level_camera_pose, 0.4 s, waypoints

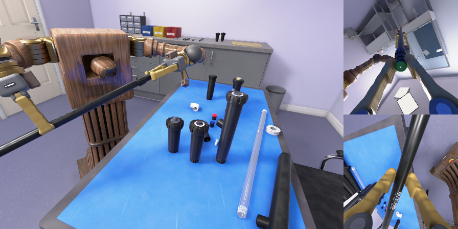R -295 240 338, 41 91 -10, -59 35 73, 20. L -58 174 558, -71 22 -67, 63 -23 -74, 18. Camera 418, 2 50 87, 100 -4 0
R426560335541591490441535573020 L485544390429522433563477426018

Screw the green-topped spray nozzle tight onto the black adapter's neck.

R427560335541590490441535573000 L485544389429522433506407463001
